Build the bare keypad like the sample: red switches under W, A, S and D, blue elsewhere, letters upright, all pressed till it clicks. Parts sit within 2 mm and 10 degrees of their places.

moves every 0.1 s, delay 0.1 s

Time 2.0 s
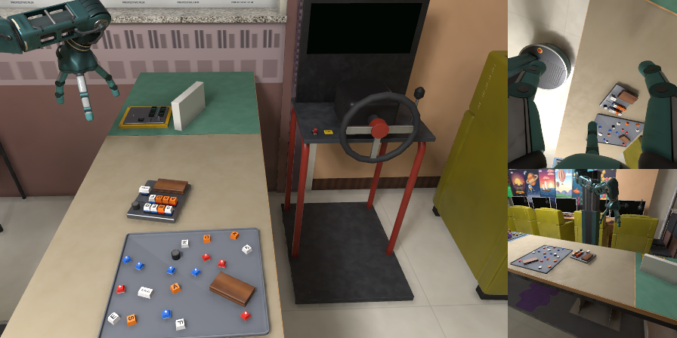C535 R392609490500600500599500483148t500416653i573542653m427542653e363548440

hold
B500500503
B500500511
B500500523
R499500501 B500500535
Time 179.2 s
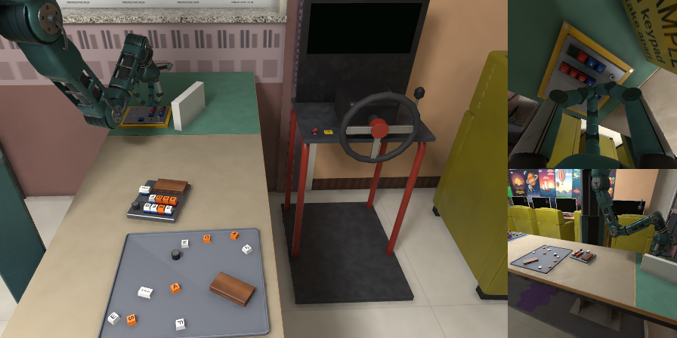C535 R411650577500600498506498400005t500495651i512507651m488507651e396621503

R514510527
R511512518502502500500
R507511510
R503509504
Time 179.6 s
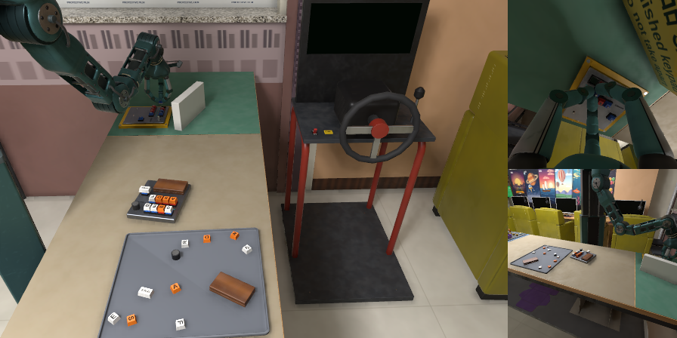C535 R416654589499600499503499400005t500495651i512507651m488507651e399615511

R501506501
R500504500
R500502500
hold
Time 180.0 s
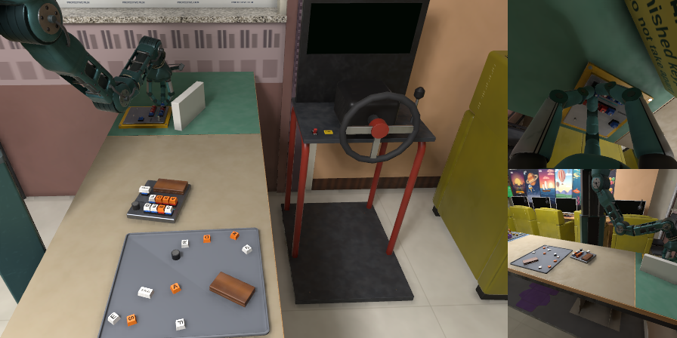C535 R417657591499600500502500400005t500495651i512507651m488507651e400615511

R500501500
hold
hold
hold
R500502499500499499500
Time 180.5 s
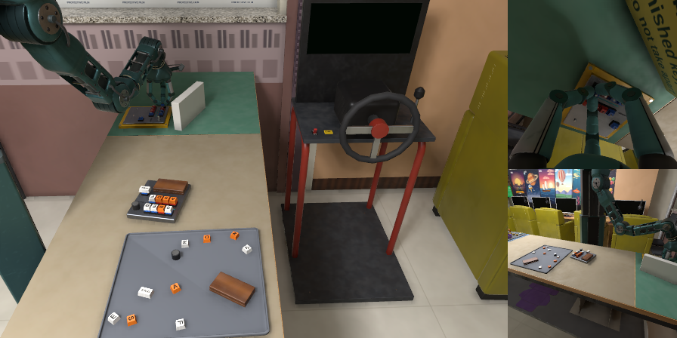C535 R417657591500600500502500400005t500495651i512507651m488507651e399615511

R500504499499498499500
R500504499
R500504500
R500504500
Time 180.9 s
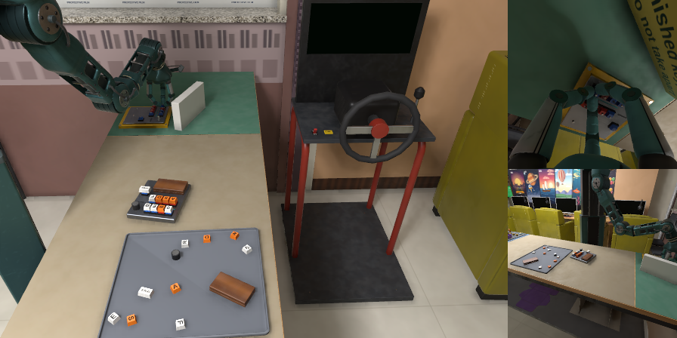C535 R417659590500600499504499400005t500495651i512507651m488507651e399615511

R500503500
Ri496497499
Ri496497499
hold
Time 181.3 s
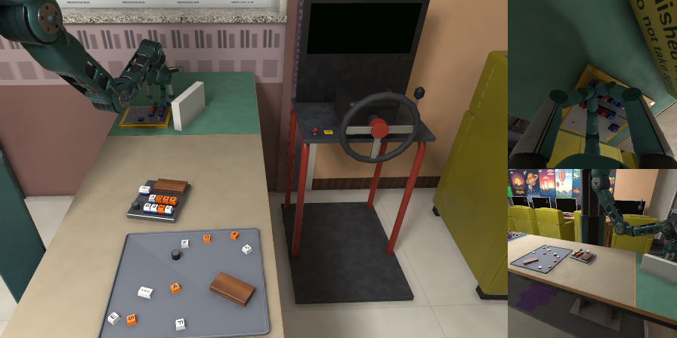C535 R417659590500600499504499400005t500494651i512507651m488507651e399616511

R500501500i497497498
Ri498498499m503499499
Ri499499500m501500500
Rt500499500i501500500m499500500
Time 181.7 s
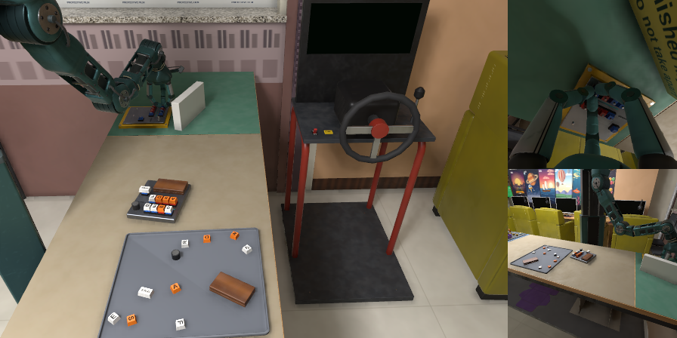C535 R417659590500600499504499400006t500494651i512507652m488507651e399616511

Rt500498500i501501500m499501500
Rt500497500i502501500m498501500
Rt500497500i503502500m497501500
Rt500497500i504502500m496502500
hold
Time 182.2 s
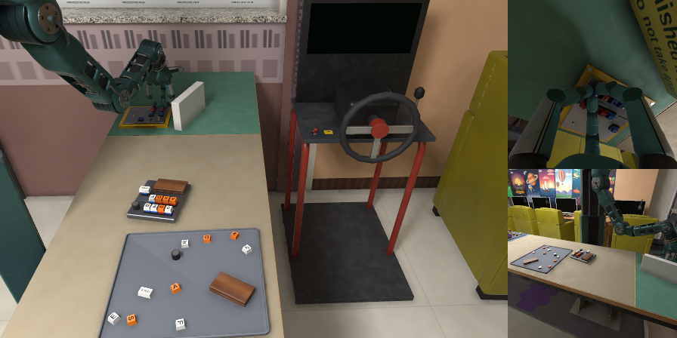C535 R417660590500600499504499400010t500491651i514508651m487508651e399616511

Rt500496501
R500495500t500494501i500500501m500500501
R500490500t500494501i499499501m501499501
R500489500
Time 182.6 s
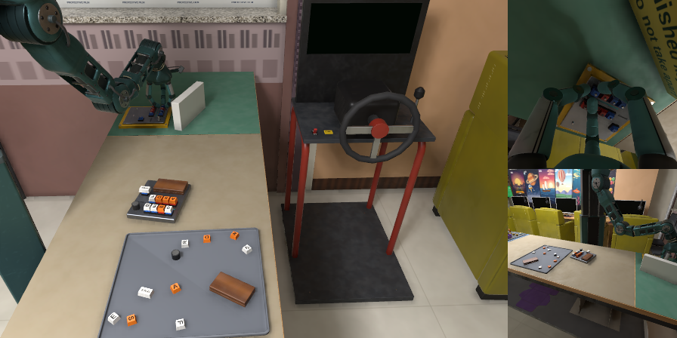C535 R417659590500600499504499400018t500486652i516509652m484509652e399616511

R500491500
R501495500
hold
hold
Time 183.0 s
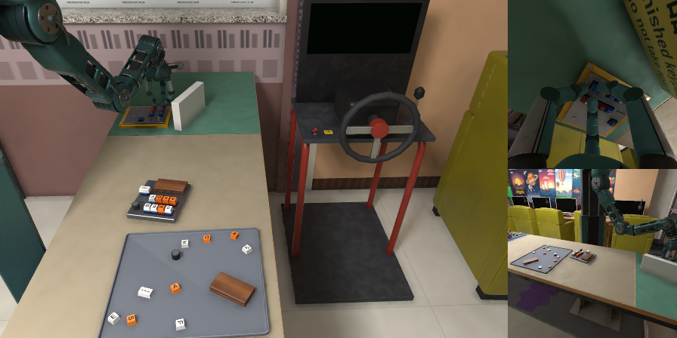C535 R417656590500600500504500400018t500483652i515509652m485509652e399615512

Rt500499500
Rt500502500i498499500m502499500
R500500497t500504500i496498500m504498500
R500500494
Rt500504500i496498500m504498500
R500501497t500504500i496498500m504498500
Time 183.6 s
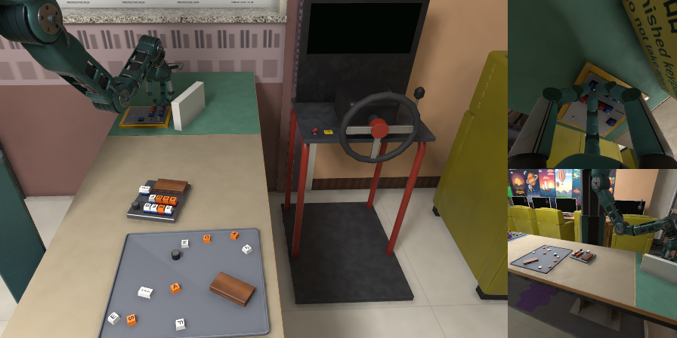C535 R417656589500600499504499400012t500486652i512507652m488507652e399616511

R500502499t500504500i496498500m504498500
R500503500t500504500i496498500m504498500
R500505501t500504500i496497500m504498500
R500507500t500504500i496497500m504498500
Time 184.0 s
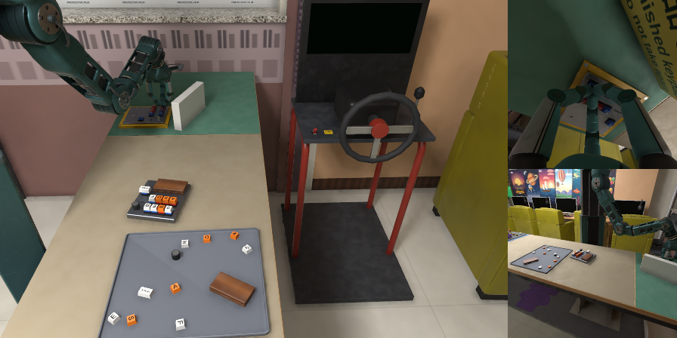C535 R417656589500600499504499400002t500491652i508505653m492505652e399616510

R500508499t500504498i494497497m505497497
R500509499t500504498m505497497
R501510500
hold
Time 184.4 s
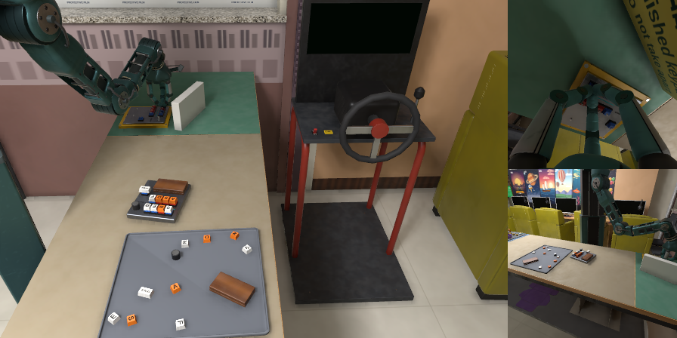C535 R417658589501600500504500400000t500493652i508504653m493504652e399616510

Rt500505497i491495495m507496497
R500507500
R500501500
R500495500
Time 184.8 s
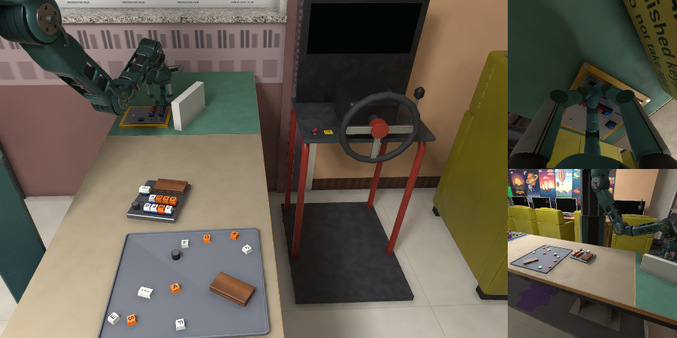C535 R417658589501600500504500400000t500494652i508504653m495503651e399616510

R500490500
R500488500
R500492499t500506497i490494494m507496495
Rt500507497i489494494m509495495
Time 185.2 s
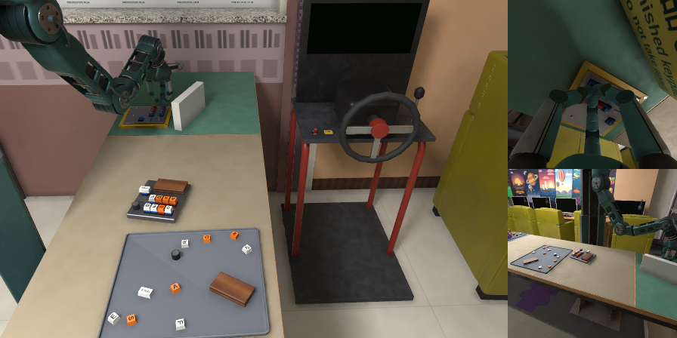C535 R417655589500600499504499400000t500493652i507504653m495503652e399616511

Rt500508496i488493493m510494494
Rt500509495i487493492m511494493
R500500500t500510495i487492491m512493492
R500495500t500508496i489494493m510494494e500495499
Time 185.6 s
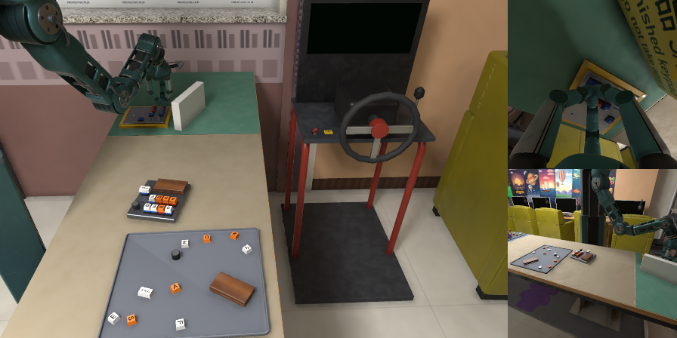C535 R417654589500600499504499400000t500493652i507504653m494503652e400616511

R500486500t500502498i496497497m503498498e500486499
R500478500e500479500
R500476500e500478500
R500479500t500503499e500479499
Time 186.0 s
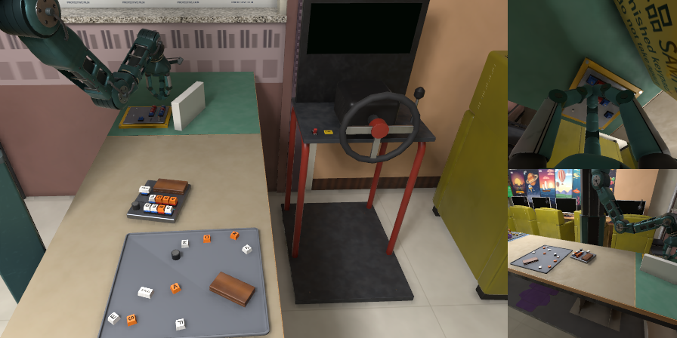C535 R417649589500600500504499400000t500492652i507504653m493504652e400611511

R500485500e500482499
hold
hold
hold
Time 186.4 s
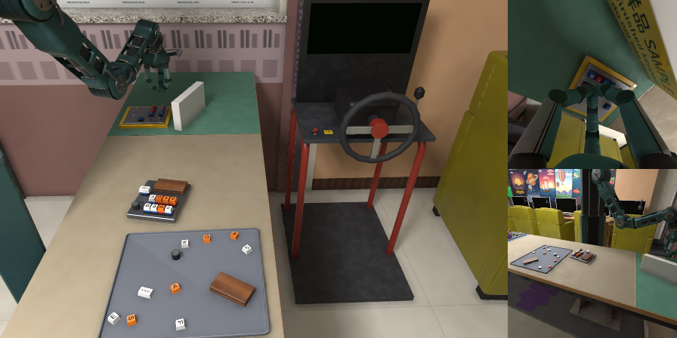C535 R417643589500600500504500400000t500492652i507504652m493504652e399604511

hold
R500499500
R499499496t500501499i497498498m502499499
R497499483t500488501i508505501m491505501
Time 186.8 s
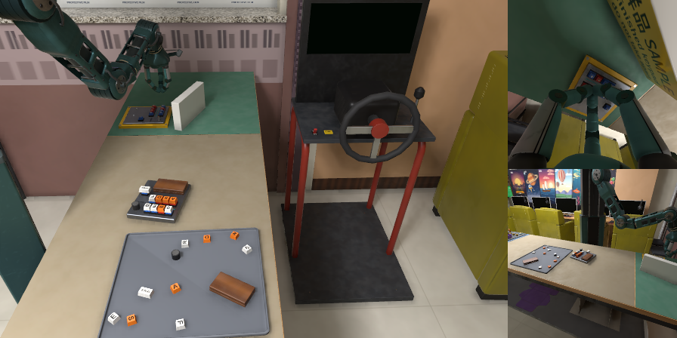C535 R417643589500600499504499400000t500492652i507504652m493504652e399604511

R494501468t500470502i525515502m474515502
R493501453t500467500i534519500m466520500
R493502442t500471499i528516499
R495503434
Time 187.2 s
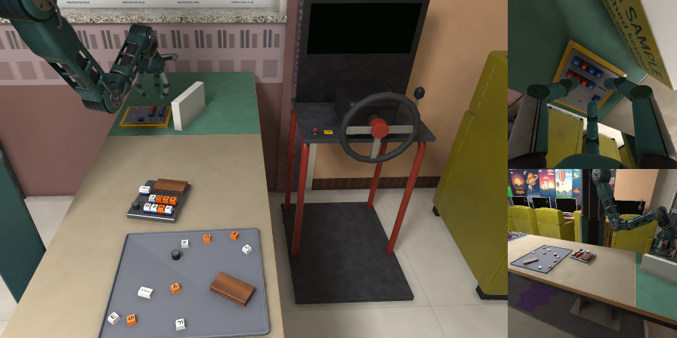C535 R414643574501600500504500400057t500462653i532518654m468518654e397611501

R498505431500501501500t500493499
R502506431499503501500i502501500m498501500
R506506431499506500500
R510506432499508500500
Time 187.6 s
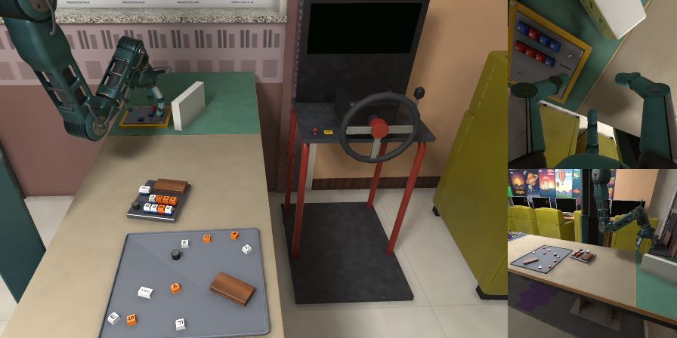C535 R413645547500600501501501400080t500452652i542524652m458524652e392619479

R513507431499511500500
R517507433499514500500
R520506433499517500500
R523505435499521500500
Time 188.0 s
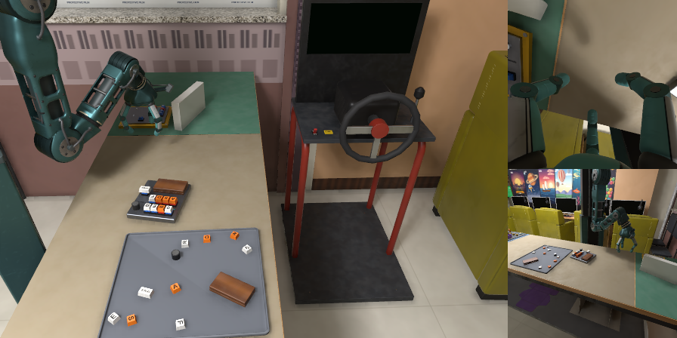C535 R419647519500600501485501401080t500452652i542524653m458524652e382621457

R526505436498525500500
R530505437498529499500
R533504438499532499500
R534503439499533499500
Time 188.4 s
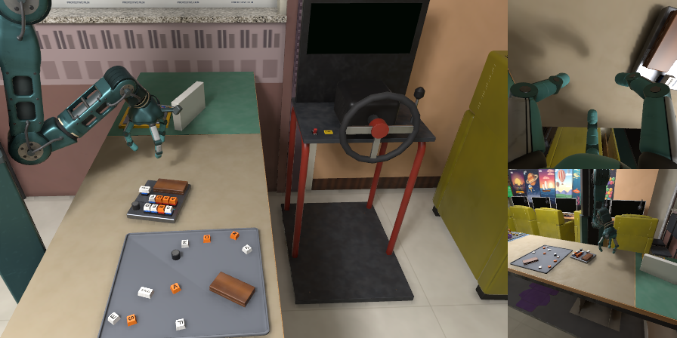C535 R429649493500600501451500413080t500452652i542524653m458524652e367619452

R534502439499533500500
R536501438498531500500
R538500439498529500500
R540500440498525499500
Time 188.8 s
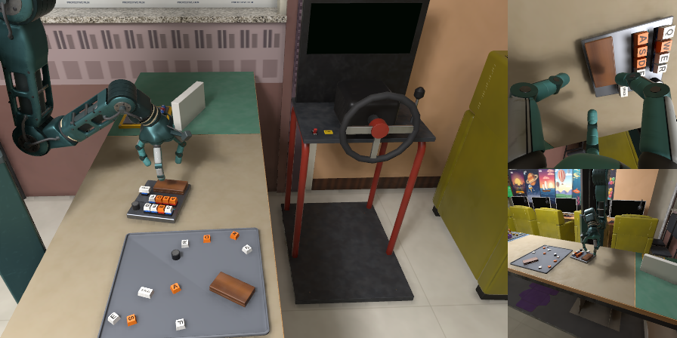C535 R442649468500600501418500443080t500452652i542524653m458524652e366619462

R540500440499522499500
R540500440499519500500
R541500441499516500500
R542500441499514500500
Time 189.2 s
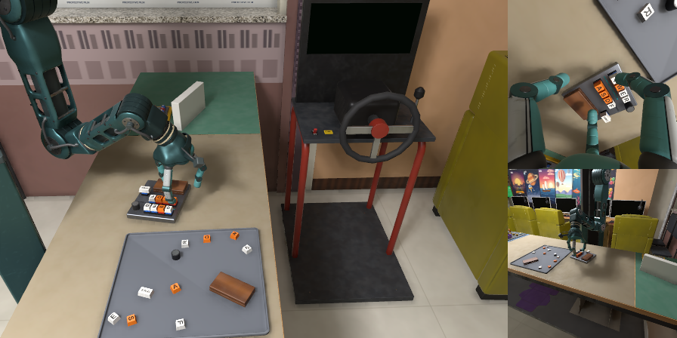C535 R457649444500600501405500469080t500452652i542524653m458524652e384621462

R541499441499512499500
R540499441499510499500
R539499441499508499500
R539499440499508500500
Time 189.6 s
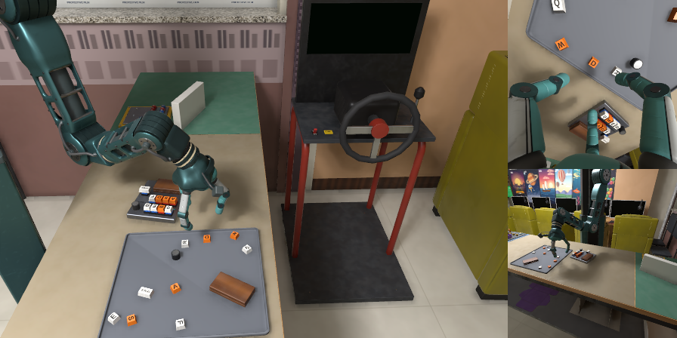C535 R473649421500600501401500485080t500452652i542524653m458524652e402619451

R538500439499507500500
R537502440499506499500
R533504444499505499500
R525506454499505499500
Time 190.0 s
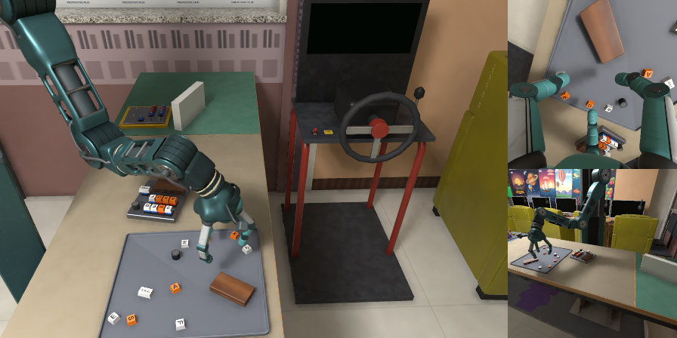C535 R487650397499600501400500494080t500452652i542524653m458524652e418610436

R518508465499504499500
R512512476
R509512484499501499500
R504511492
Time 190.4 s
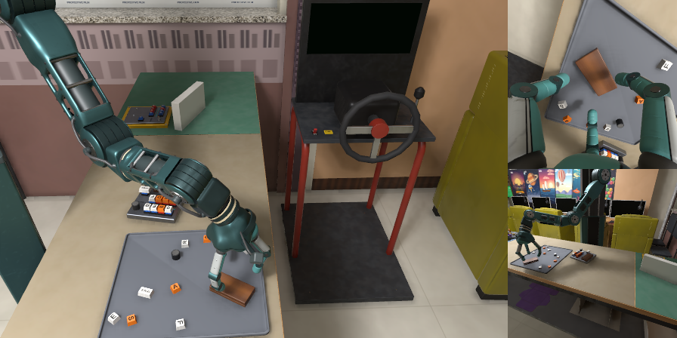C535 R494654383499600501400500498080t500452652i542524653m458524652e426602426

R502507497
R500505500
R500502500
hold
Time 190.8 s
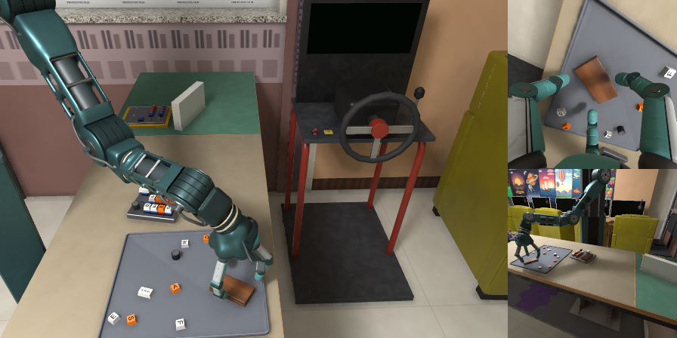C535 R494657382500600500400500498080t500452652i542524653m458524652e427601425

R500501500
hold
hold
hold
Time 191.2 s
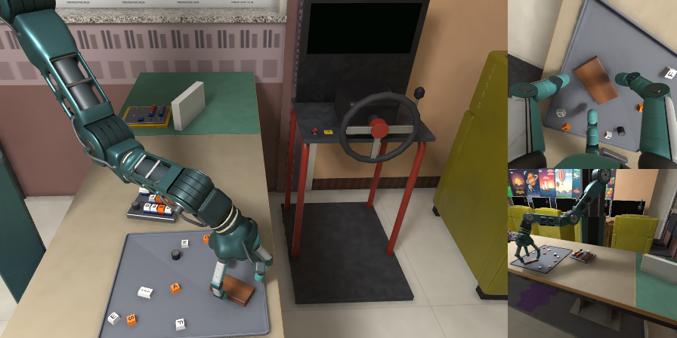C535 R494657382500600500400500498080t500452652i542524653m458524652e427601425

R500506501499499500500t500501501i499499500m501499500
R501513502499498500500t500504500i495497499m505497499
R501514502500498501500t500501500i499499500m501499500
R500510500
R500506499t500499500
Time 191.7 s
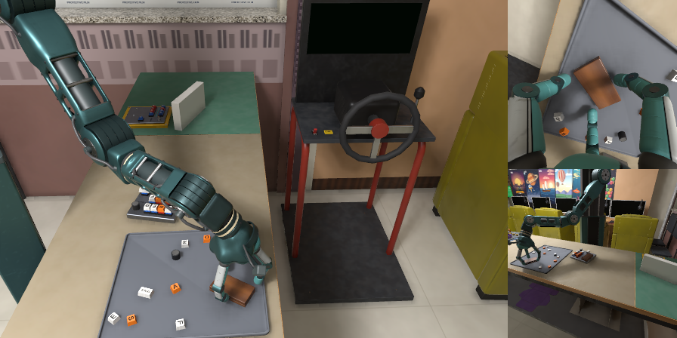C535 R495661383500600500400500496074t500454652i539523652m461522652e427601425

hold
R500501500
hold
hold
Rt500505500i496497500m504498500
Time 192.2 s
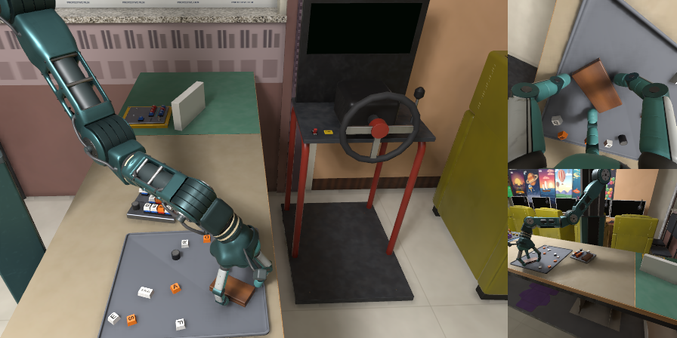C535 R494663382499600500400499496077t500453652i540523653m460523652e427600425

hold
Rt500505500i496497500m504498500
Rt500505500i495497500m504498500
Rt500505500m504498500
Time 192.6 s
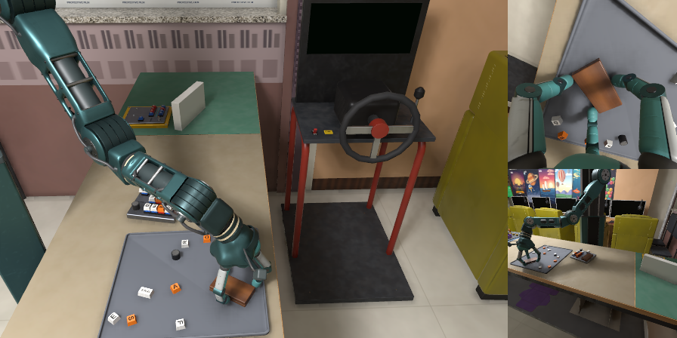C535 R494663382499600500400499496068t500458652i537521653m463521652e427600425

Rt500505500i495497500m504497500
Rt500499500i500500499m504497500
Rm505497500
hold
Rt500501500i498499500m501499500
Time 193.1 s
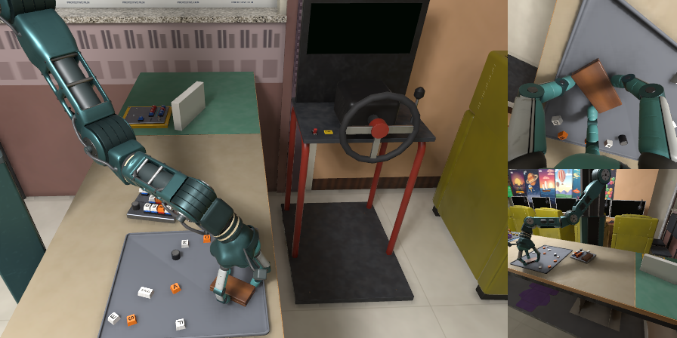C535 R495663382499600500400499496063t500460652i536521652m467519653e427600425

Rt500505499i494496499m505497498
Rt500508498i490494498m508495497
hold
Rt500505499
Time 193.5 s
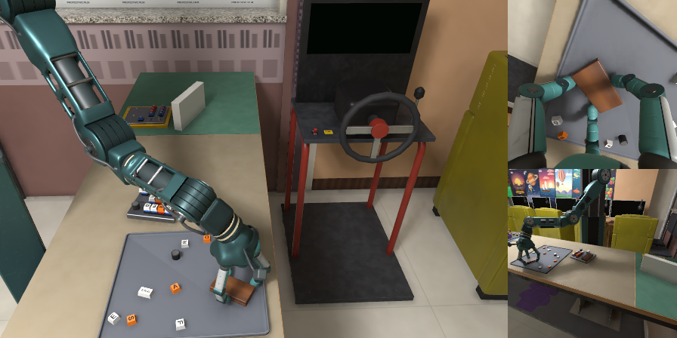C535 R494663382499600500400499496058t500463652i536521652m471517652e427600425

hold
hold
R500497500
R500494500
R500491500
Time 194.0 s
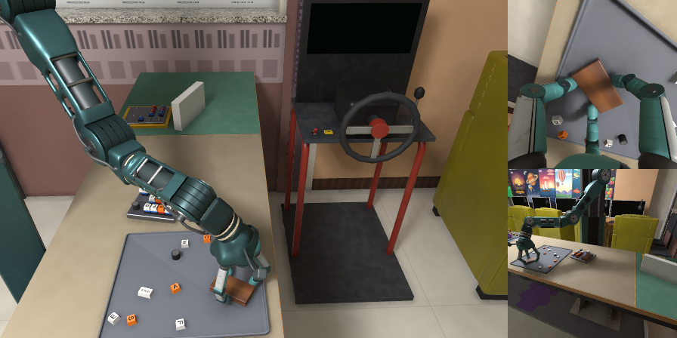C535 R495663382500600500400499496056t500465651i536521652m471516651e427600425

R499488502
R495482507500499500500
R490477516500498500500
R481477531500497500500
